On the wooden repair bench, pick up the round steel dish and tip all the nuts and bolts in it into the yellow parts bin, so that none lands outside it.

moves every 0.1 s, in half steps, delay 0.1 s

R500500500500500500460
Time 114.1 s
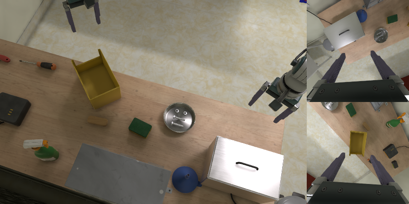C566 R445699411497599489411492454080e443630472 L591703331491599494421496562080e623634383

R507502496497502497460 L500500503
R520502486492502494460 L501500507
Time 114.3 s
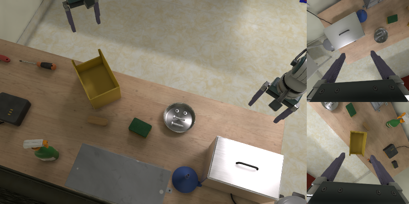C566 R445699411497599489411492454080e443630472 L591703331491599494421496562080e623634383

R541506471485506490500 L506500514
R563508455476508484460 L507500521
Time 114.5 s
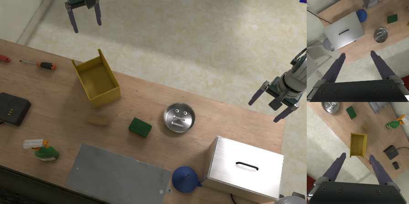C566 R447699409499599486411493455070e443630472 L591704332491599494421496562080e623634383

R582508441469510477460 L510500527
R592506434465512473462 L510500533
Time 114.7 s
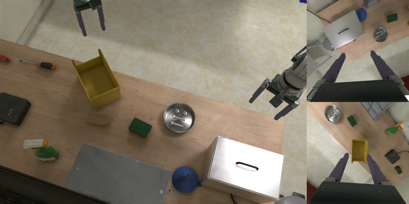C566 R454700404504597477409494459052e445633472 L592703334491599494421496562080e625634384

R598506429463512471500 L511500534
R598504429466512471500 L511500534
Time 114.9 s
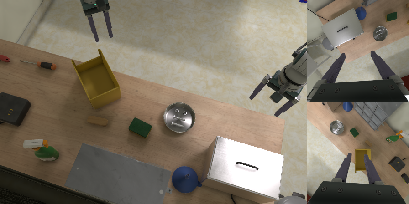C566 R464701397512593465407499463034e448638473 L593703338491599494421496562080e628634386

R600504430466510471500 L511500531
R600504430466510469500 L511500528
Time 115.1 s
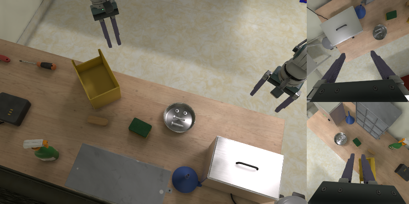C566 R473701390519587455406504467019e452644473 L594703341491599494421496562080e631633388

R599508433468510467500 L508500523
R597512433471510467500 L506500517
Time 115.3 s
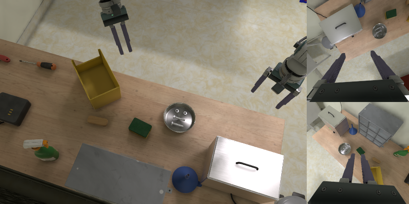C566 R483702384527579444405511469019e458651472 L595703344491599494421497562080e633632390

R595520434472510469500 L503500511
R592528434475510469500
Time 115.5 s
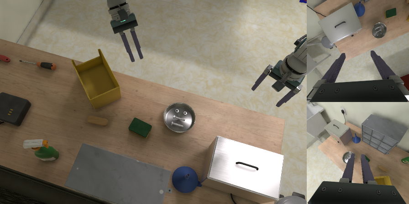C566 R493703377533569436406519471019e464656471 L596703345491599494421496562080e634631391

R584538440483510474500
R573552448493508482500
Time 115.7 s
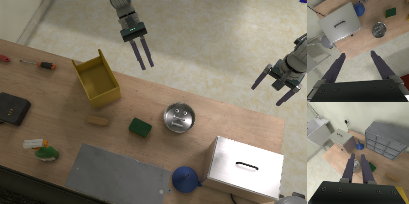C566 R502706371538560430407526473019e471661468 L596703346491599494421496562080e635631391

R554552461501506490500
R533544476
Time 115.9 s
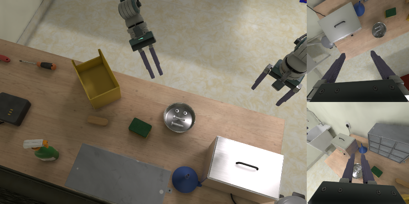C566 R509711365539557428408531475019e478664464 L596703346491599494421496562080e635631391

R516526487501502499500
R503514497
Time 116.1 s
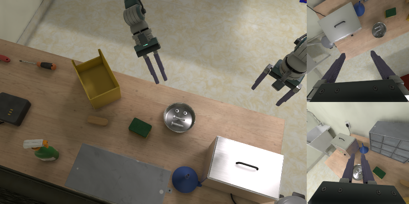C566 R512715363539557428408532476019e482666460 L596703346491599494421496562080e635631391

R500504500
hold
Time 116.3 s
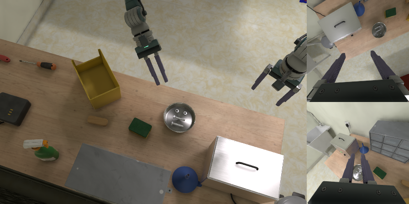C566 R512716363539557428408532476019e482666459 L596703346491599494421496562080e635631391

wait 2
R500504500 L500504500
R500512500e503514500 L500512500e500514500
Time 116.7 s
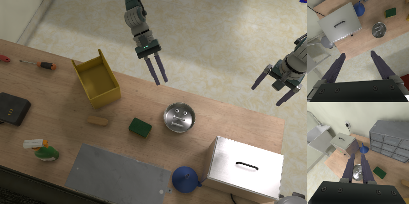C566 R512716363539557428408532476019e482666459 L596703346491599494421496562080e635631391

R500522500e503526500 L500524500e500524500
R499532501e501536501 L500532500e500534500
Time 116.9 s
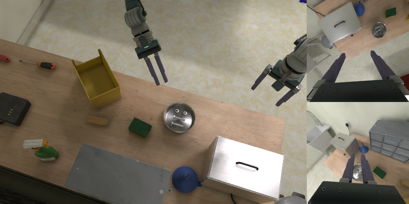C566 R512717363539557428408532476019e482666459 L596704346491599494421496562080e635632391

R500540500e500540500 L501538499e500538500
R500548500e500544500 L500548500e500546500
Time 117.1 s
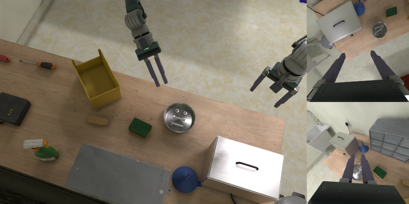C566 R512720363539557428408532476019e483670459 L596708346491599494421496562080e635635391

R500554500e500546497 L500556500e497550500
R500554500e499544496 L500554500e497550500
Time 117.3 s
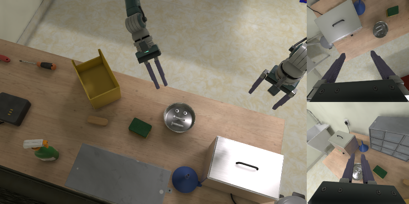C566 R512725363539557428408532476019e483674459 L596712345491599494421496562080e635639391

R500550500e500544497 L500550500e500546500
R499546499e500544500 L500544500e500544500
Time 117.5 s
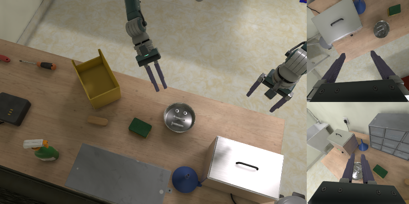C566 R512730363539557428408532476019e482679459 L596718346491599494421496562080e634645391

R500544500e500544500 L500544500e500544500
R500542500e500544500 L500542500e500544500
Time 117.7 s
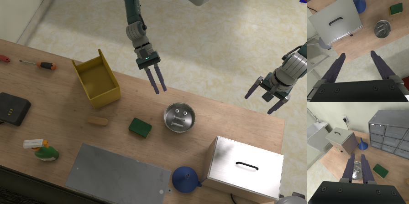C566 R512735363539557428408532476019e482683459 L596723345491599494421496562080e634649391

R499542501e500544500 L500542500e500544500
R499544501e500544500 L500542500e500544500
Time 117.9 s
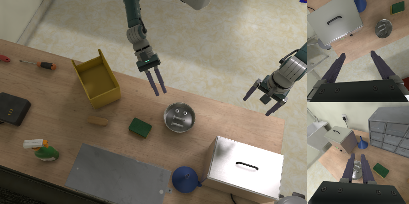C566 R512739363539557428408532476019e482688459 L596727346491599494421496562080e634653391

R500544500e500544500 L500542500e500542500
R500544500e500544500 L499544499e500544500
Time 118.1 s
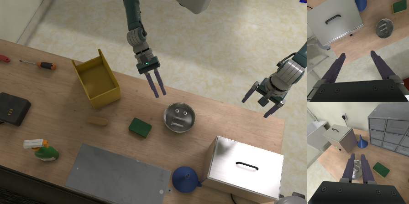C566 R512744363539557428408532476019e482692459 L596731346491599494421496562080e634658391

R500544500e500546500 L500544500e500544500
R500544500e500546500 L500544500e500544500
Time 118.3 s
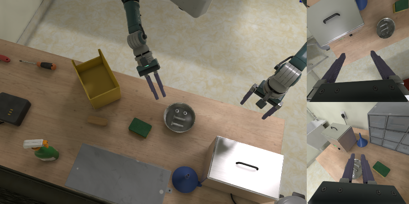C566 R512748363539557428408532476019e482696459 L596736345491599494421496562080e634662391

R500546500e500546500 L500544500e500544500
R500544500e500546500 L500544500e500544500
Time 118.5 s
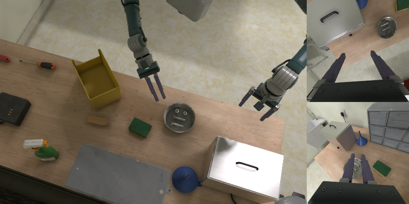C566 R512752363539557428408532476019e482701459 L596740346491599494421496562080e634667391

R500546500e500546500 L500548500e500546500
R500544500e500546500 L500544500e500546500
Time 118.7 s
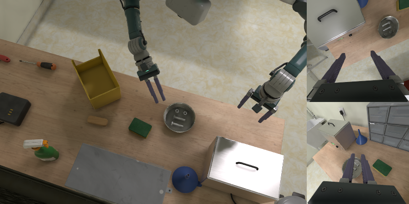C566 R512757363539557428408532476019e482705459 L596745345491599494421496562080e634671391

R500544500e500544500 L500544500e500546500
R500544500e500544500 L500546500e500544500
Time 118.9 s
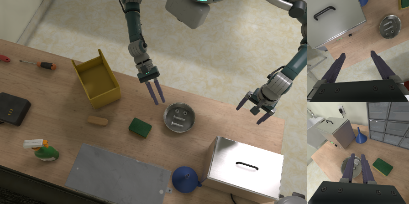C566 R512762363539557428408532476019e482710459 L596749345491599494421496562080e634676391

R500546500e500544500 L500546500e500544500
R500546500e500546500 L500544500e500544500
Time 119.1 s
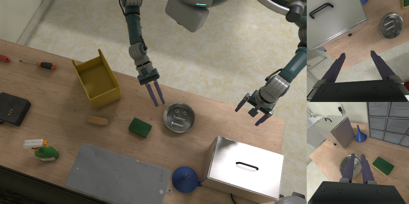C566 R512766363539557428408532476019e482714459 L596754345491599494421496562080e634680391

R500542500e500546500 L500542500e501544501
R500542500e500546500 L500544500e500544500
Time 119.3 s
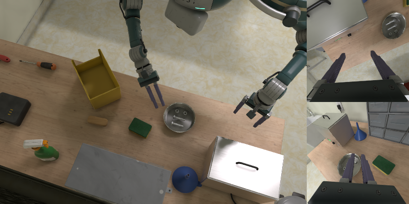C566 R512771363539557428408532476019e482719459 L596758345491599494421496562080e634685391

R500546500e500544500 L500546500e500546500
R500546500e500544500 L500546500e500546500
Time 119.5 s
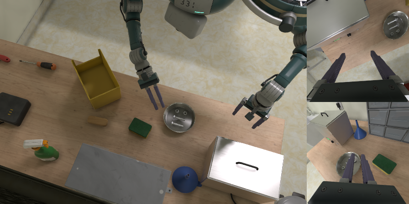C566 R512775363539557428408532476019e482723459 L596763345491599494421496562080e634689391

R500546500e500544500 L500544500e500546500
R500542500e500546500 L500542500e500544500
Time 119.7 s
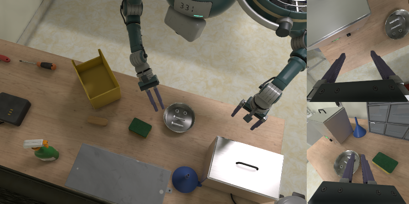C566 R512779363539557428408532476019e482728459 L596767345491599494421496562080e634694391

R500538500e501546501 L500538500e503542500
R500530500e501542504 L500530500e503536500
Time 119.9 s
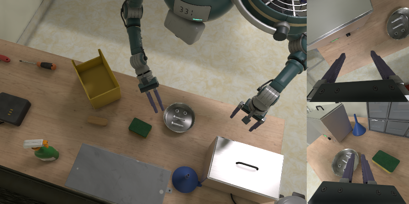C566 R512784363539557428408532476019e482732459 L596772345491599494421496562080e634698391

R500520500e501530501 L500520500e503526500
R500510500 L500510500
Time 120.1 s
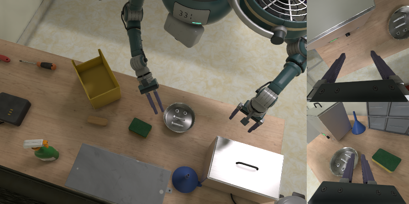C566 R512787363539557428408532476019e482737459 L596775345491599494421496562080e635702391

hold
R500502500
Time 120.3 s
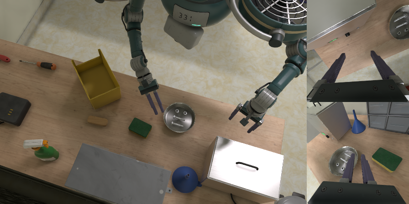C566 R512788363539557428408532476019e483739460 L596776345491599494421496562080e635704391

hold
hold
